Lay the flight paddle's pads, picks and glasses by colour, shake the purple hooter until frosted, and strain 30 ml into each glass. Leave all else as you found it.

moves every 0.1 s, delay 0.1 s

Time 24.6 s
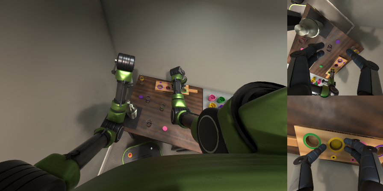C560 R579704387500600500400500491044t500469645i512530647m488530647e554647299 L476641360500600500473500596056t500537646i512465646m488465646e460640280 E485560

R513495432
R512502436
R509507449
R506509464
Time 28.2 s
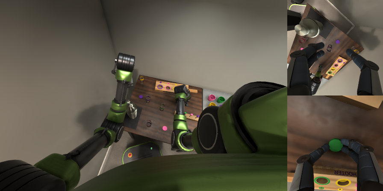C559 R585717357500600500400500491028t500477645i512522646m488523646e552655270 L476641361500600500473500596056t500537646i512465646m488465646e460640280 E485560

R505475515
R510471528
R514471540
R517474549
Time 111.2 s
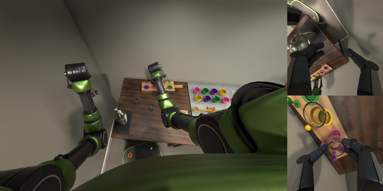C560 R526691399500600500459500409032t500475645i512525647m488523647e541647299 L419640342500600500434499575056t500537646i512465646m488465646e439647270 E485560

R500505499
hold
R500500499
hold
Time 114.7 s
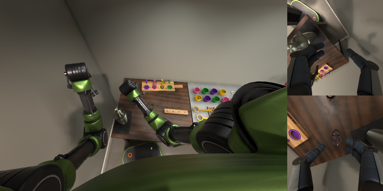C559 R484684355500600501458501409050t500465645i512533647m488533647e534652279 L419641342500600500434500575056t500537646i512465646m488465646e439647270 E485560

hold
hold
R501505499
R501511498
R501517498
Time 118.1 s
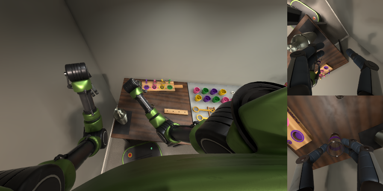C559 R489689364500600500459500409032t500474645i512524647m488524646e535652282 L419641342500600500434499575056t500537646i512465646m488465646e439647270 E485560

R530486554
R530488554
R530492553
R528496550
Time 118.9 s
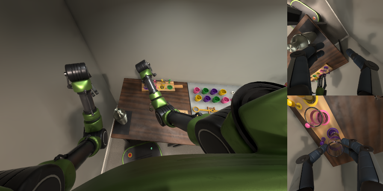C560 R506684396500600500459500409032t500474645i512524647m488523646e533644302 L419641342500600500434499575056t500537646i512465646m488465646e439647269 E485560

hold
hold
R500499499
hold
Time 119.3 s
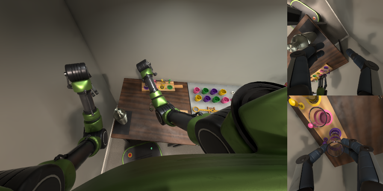C559 R507685398500600500459500409032t500474645i512524647m488523646e533644303 L419641342500600500434499575056t500537646i512465646m488465646e439647270 E485560

R500503499
R500508499
R500514499
R500516499
R500516499
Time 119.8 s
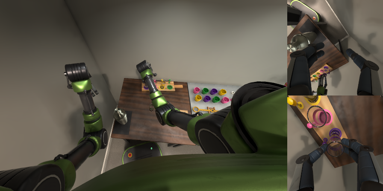C560 R507687398500600500459500409032t500474645i512524647m488523646e533644303 L419641342500600500434499575056t500537646i512465646m488465646e439647269 E485560

R500514499
R500511499
hold
hold
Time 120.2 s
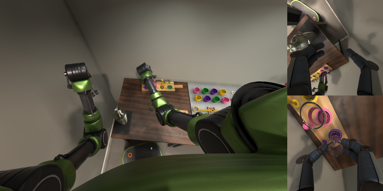C560 R507692398500600500459500409032t500474645i512524647m488523646e533644302 L419641342500600500434499575056t500537646i512465646m488465646e439647269 E485560

hold
Rt500506498i500493498m500495498
Rt500502500i500498500m500498500
Rt500499500i500501500m500501500
Rt500498500i500502500m500502500
Rt500497500i500504500m500504500
Rt500496500i500505500m500505500
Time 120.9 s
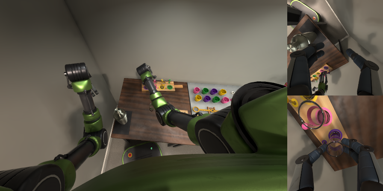C559 R507693398500600500459500409035t500472645i512525647m488525647e533644302 L419641342500600500434499575056t500537646i512465646m488465646e439647270 E485560

Rt500495500i500506500m500505500
Rt500498500
Rt500499500i500502499m500502500
hold
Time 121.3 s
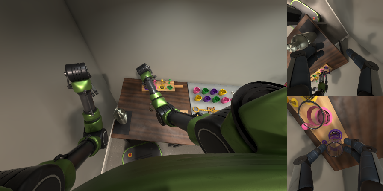C559 R507693398500600500459500409045t500468645i512531647m488530647e533644302 L419641342500600500434499575056t500537646i512465646m488465646e439647270 E485560

hold
R500493499
R500484498t500497500i500503500m500503500
R501471496
R502463490t500498500i500502500
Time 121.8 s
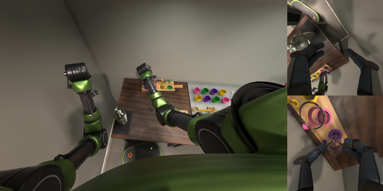C560 R507691398500600500459500409046t500468645i512531646m488531647e533644302 L419641342500600500434499575056t500537646i512465646m488465646e439647270 E485560

R505463475
R507468457
R510478443499500500500
R511487436
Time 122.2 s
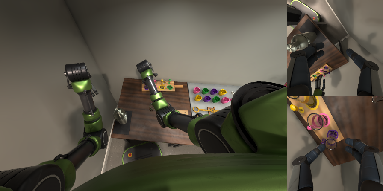C560 R508680392500600501459501409050t500466645i512533646m488533646e535646298 L419641342500600500434500575056t500537646i512465646m488465646e439647269 E485560

R511495433499501500500
R511501433
R512505433
R512508434
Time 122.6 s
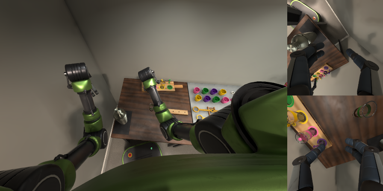C559 R512677371500600501458500409050t500466645i512533646m488533646e540653282 L419640342500600500434500575056t500537646i512465646m488465646e439647270 E485560

R511512436
R510514440
R509514452
R506512466
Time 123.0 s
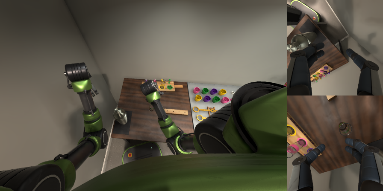C559 R515681350500600500458500409050t500466645i512533646m488533646e549656264 L419641342500600500434500575056t500537646i512465646m488465646e439647270 E485560

R503508481
hold
hold
hold
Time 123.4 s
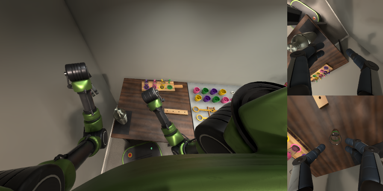C559 R517684342500600500458500409050t500466645i512533646m488533646e554656257 L419641343500600500434499575056t500537646i512465646m488465646e439647270 E485560

R501500499
hold
R501503499
R501508499
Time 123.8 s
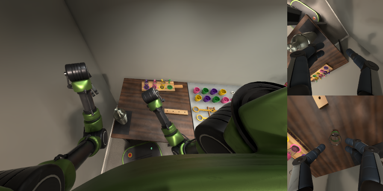C559 R517684341500600500458500409050t500466645i512533646m488533646e554656257 L419641343500600500434499575056t500537646i512465646m488465646e439647270 E485560

R501514499
R501520499
R501523498
R501523499
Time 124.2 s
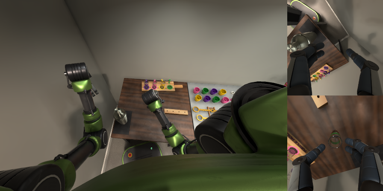C559 R517689341500600500458500409050t500466645i512533646m488533646e555655255 L419641343500600500434499575056t500537646i512465646m488465646e439647270 E485560

R501521499
R501518499
R500513499
hold
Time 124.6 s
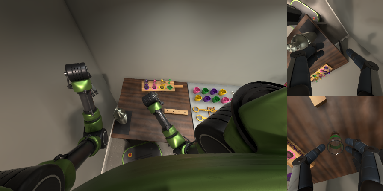C559 R517696341500600500458500409050t500466645i512533646m488533646e556655254 L419641343500600500434499575056t500537646i512465646m488465646e439647270 E485560

R500503499
hold
Rt500505500i500495500m500495500
hold
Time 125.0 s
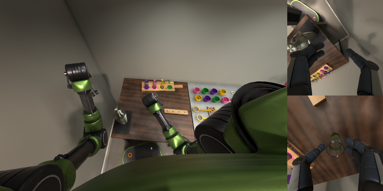C559 R517697341500600500458500409050t500466645i512533646m488533646e556655254 L419641343500600500434499575056t500537646i512465646m488465646e439647270 E485560

Rt500505500m500495500
R500499499500499500500t500505500i500495500m500495500
Rt500505500i500495500m500495500
Rt500505500m500495500
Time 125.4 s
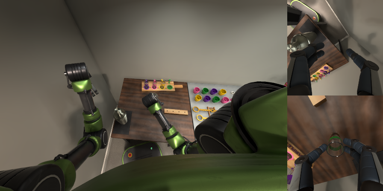C559 R517697341500600500459500409038t500472645i512527646m488527647e556655253 L419641343500600500434499575056t500537646i512465646m488465646e439647270 E485560

Rt500505500i500495500m500495500
Rt500501500i500499500m500499500
Rt500504498i500497499m500497499
Rt500508497i500495498m500495498
Rt500509497i500494498m500494498
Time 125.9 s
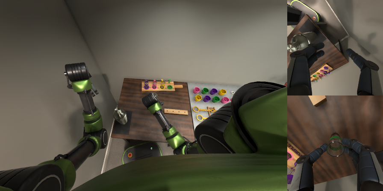C559 R517697341500600500459500409033t500474645i512525647m488524647e556655253 L419641343500600500434499575056t500537646i512465646m488465646e439647270 E485560

Rm500494498
R501496500m500493498
R502489501i500493498
R507481508
R516473518
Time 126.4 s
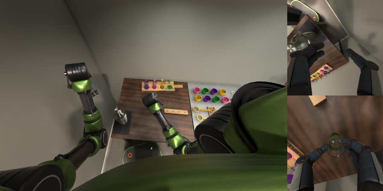C559 R517696341500600500459500409032t500475645i512525646m488524646e556655254 L419641343500600500434499575056t500537646i512465646m488465646e439647270 E485560

R525467529
R531461537
R535459542
R537458543
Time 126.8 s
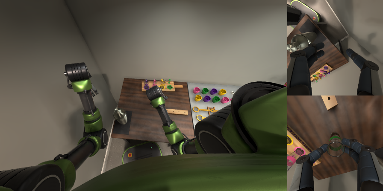C559 R524687350500600499459499409032t500475645i512525646m488524646e552656259 L419641343500600500434499575056t500537646i512465646m488465646e439647270 E485560

R538459544
R539460545
R539463546
R541466548
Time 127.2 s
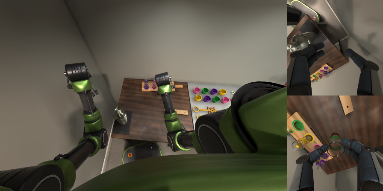C559 R536674364500600499459499409032t500475645i512525646m488524646e548655273 L419641342500600500434499575056t500537646i512465646m488465646e439647270 E485560

R542473549
R543482551
R542497550
R540515547
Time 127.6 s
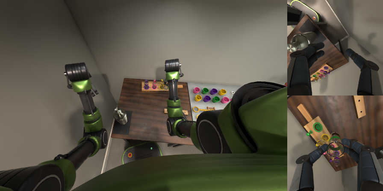C559 R550664381500600499459499409032t500475645i512525646m488524646e549651290 L419641342500600500434499575056t500537646i512465646m488465646e439647270 E485560

R534533539
R526548530
R517550520
R510543510
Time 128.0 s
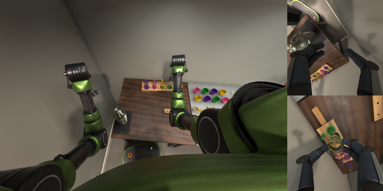C560 R561673396500600499459499409032t500475645i512525646m488524646e552648299 L419640342500600500434499575056t500537646i512465646m488465646e439647269 E485560

R504529504
R501516500
hold
hold
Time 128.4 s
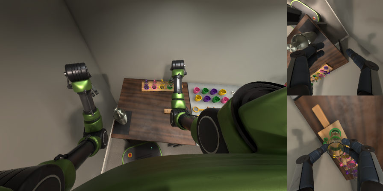C560 R564684399500600499459499409032t500475645i512525646m488524646e553648298 L419640342500600500434499575056t500537646i512465646m488465646e439647269 E485560

hold
hold
R499505500
R498511500
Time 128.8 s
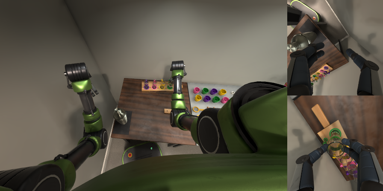C560 R564685399500600500459500409032t500475645i512525646m488524646e553648298 L419640342500600500434499575056t500537646i512465646m488465646e439647270 E485560

R498515500
R498515499
R499514499
R499513499
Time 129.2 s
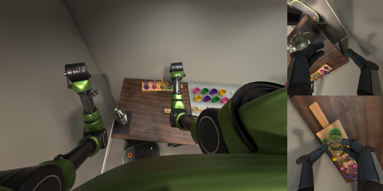C560 R564690399500600500459500409032t500475645i512525646m488524646e553648298 L419640342500600500434499575056t500537646i512465646m488465646e439647270 E485560

R500508499
hold
hold
hold
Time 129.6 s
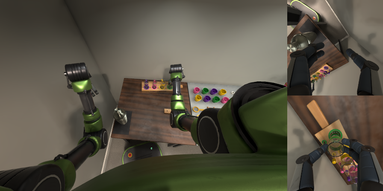C560 R564693399500600500459500409032t500475645i512525646m488524646e553648297 L419640342500600500434499575056t500537646i512465646m488465646e439647270 E485560

Rt500506499i500495499m500495499
Rt500502500i500498500m500498500
Rt500499500i500501500m500501500
Rt500498500i500502500m500502500
Rt500497500i500503500m500504500
Rt500496500i500504500m500504500
hold
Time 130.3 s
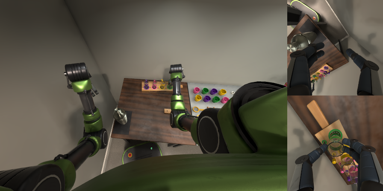C559 R564693399500600500459500409037t500472645i512527646m488526647e553648297 L419640342500600500434499575056t500537646i512465646m488465646e439647270 E485560

Rm500503500
Rt500498500i500502500
hold
R500498499
R500492499
R499483498501501500500t500496500i500504500m500504500
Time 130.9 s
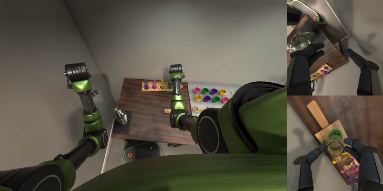C559 R564693399500600500459500409045t500468645i512531646m488530647e553648297 L419640342500600500434499575056t500537646i512465646m488465646e439647270 E485560

R494474492503502501500t500487500i500513500m500513500
R487468483507505502500t500480500i500520500m500521500
R478468469511508503500t500475500i500526500m500526500
R471472456514512505500t500473500i500527500m500527500
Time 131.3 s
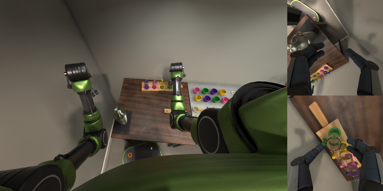C560 R562686397499600503457502410067t500457646i512541647m488541647e552649295 L419641342500600500434499575056t500537646i512465646m488465646e439647269 E485560

R467477446515514507500t500476500i500524500m500524500
R465481441514516509500i500516499m500516499
R466487439512516510500
R467491437511516511500t500498500
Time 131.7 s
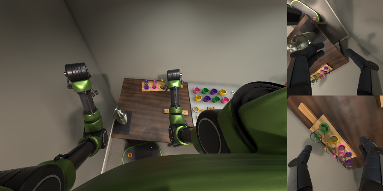C559 R552678382494598520443513419126t500427646i512572647m488572647e550655275 L419640342500600500434499575056t500537646i512465646m488465646e439647270 E485560

R469497436509516511500
R470500436508515511500
R471504437506513510500
R472508438506512510500
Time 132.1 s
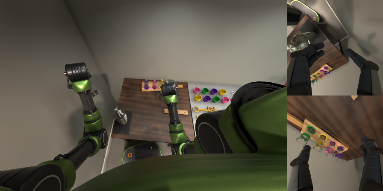C559 R541676362487594533428514432126t500425646i512574646m488574647e553655252 L419641342500600500434500575056t500537646i512465646m488465646e439647270 E485560

R473511441506509508500
R473513444506507508500
R473513449506504507500
R472514454507501506500
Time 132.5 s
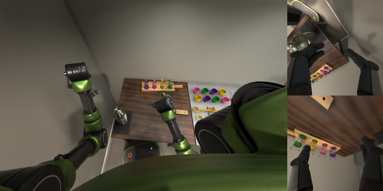C559 R532679343483589541419511442126t500425646i512574646m488574647e565651234 L419641343500600500434499575056t500537646i512465646m488465646e439647270 E485560

R469514460509498506500
R466513464510495506500
R462512469512492507500
R458511472514491509500
